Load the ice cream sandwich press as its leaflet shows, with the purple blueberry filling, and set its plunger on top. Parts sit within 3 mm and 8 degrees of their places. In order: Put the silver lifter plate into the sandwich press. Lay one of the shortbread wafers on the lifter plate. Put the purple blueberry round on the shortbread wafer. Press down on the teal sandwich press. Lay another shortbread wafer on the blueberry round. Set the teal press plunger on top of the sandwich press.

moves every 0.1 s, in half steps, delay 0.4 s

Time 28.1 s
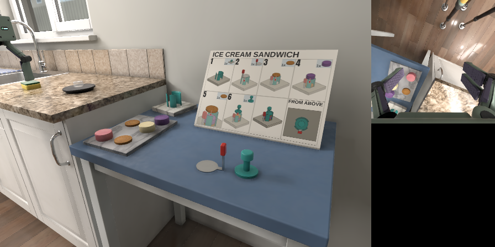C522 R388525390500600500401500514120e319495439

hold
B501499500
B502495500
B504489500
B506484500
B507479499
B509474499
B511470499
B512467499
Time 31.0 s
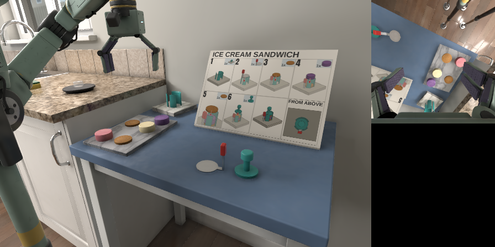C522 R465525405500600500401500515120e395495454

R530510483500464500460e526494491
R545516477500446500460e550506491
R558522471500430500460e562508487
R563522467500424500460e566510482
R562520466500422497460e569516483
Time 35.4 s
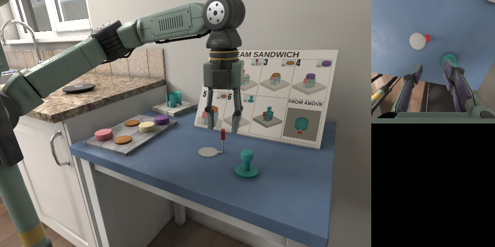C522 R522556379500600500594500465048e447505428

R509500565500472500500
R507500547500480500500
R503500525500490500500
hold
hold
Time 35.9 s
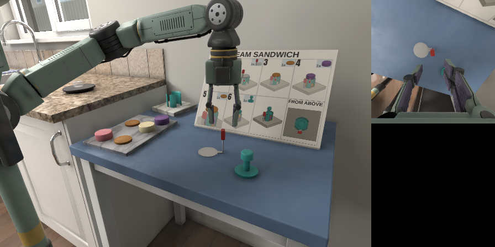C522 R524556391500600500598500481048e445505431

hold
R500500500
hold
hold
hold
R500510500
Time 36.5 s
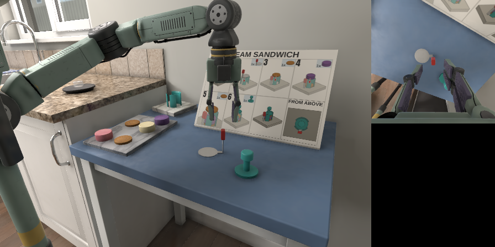C522 R525556396500600500599500488048e443505433

R501526502500498500500
R501536502
R500538500
R500534500500500500476
R500528500
R500518500500500500460
R500508500
hold
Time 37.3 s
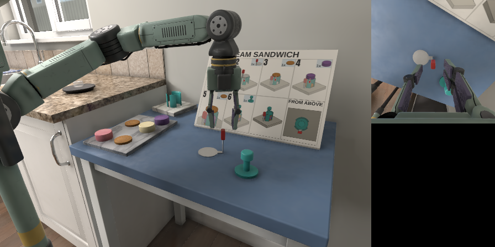C522 R525562396500600500599500489048e443508434

hold
hold
hold
hold
hold
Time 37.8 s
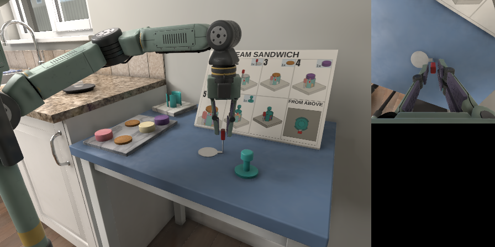C522 R525567396500600500599500489017e444510435

hold
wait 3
R500480500
R500454500500502500500
R495426503500514500500
R489412513500530500500
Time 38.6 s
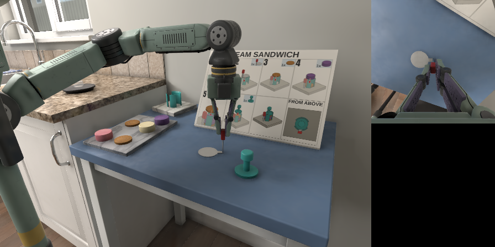C522 R525567396500600500599500489011e444510435

R472422537500546500500
R455446561500558500500
R444472580500560500500
R439486583500554503500
R437492587500554503500
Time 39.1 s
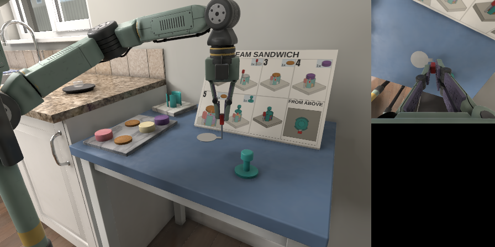C522 R524552397500600500597500478011e442504434

R437492584500552500500
R437492584500552500500
R436492585501554502500
R440492585501552502500
R442492588501552502500
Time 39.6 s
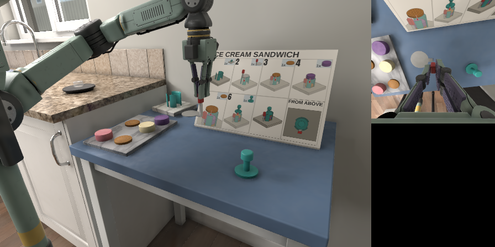C522 R509544417500600500573500431011e426503447

R450492592500554503500
R463492596501554502500
R472494599501554502500e467500509
R473496603501554502500e472496505
R476496603502554499500
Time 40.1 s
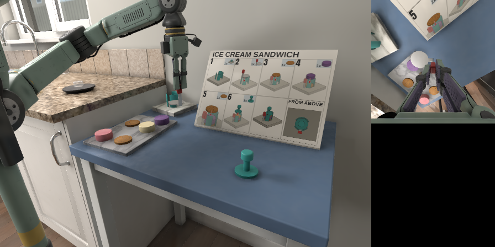C522 R492542441501600500531500405011e407507458

R477500602502554499500
R477500602503552500500
R478500600503552500500
R479500594500550500500
R482504582500544500500
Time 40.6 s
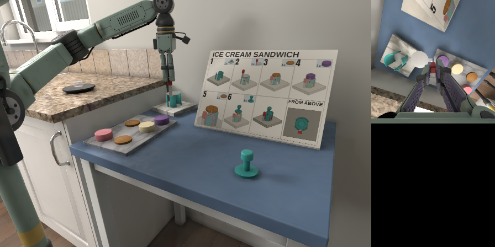C522 R484540468500600499481499402011e399509461

R490510551503532500500
R497514524504522499500
R500510507
R500504503500504500500
hold
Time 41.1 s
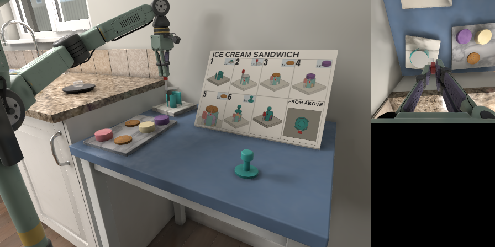C522 R478540494500600498439499421011e400512462

hold
hold
hold
hold
R502500496
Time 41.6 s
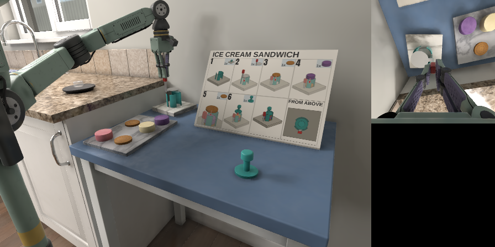C522 R477543497500600500431500428011e400513462

R502500489
R501504487
R499510488
R500518493500498500500
R500524497
R500528500
R500528500
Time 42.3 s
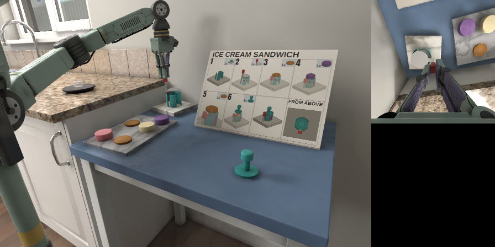C522 R477543495500600500431500428011e399513462

R500528500
R500528500
R500528500
R500526500
R499526498
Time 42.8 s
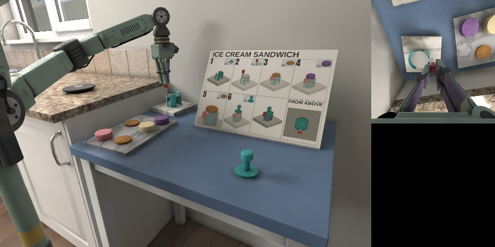C522 R477550494500600500432500427011e397516464

R500526500
R500522500
R500516500
R500508500
hold
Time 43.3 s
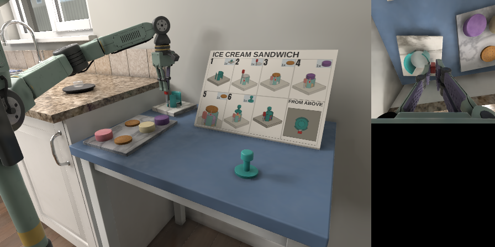C522 R477557494500600500432500427011e395520465

hold
R500500500500500500510
hold
hold
hold
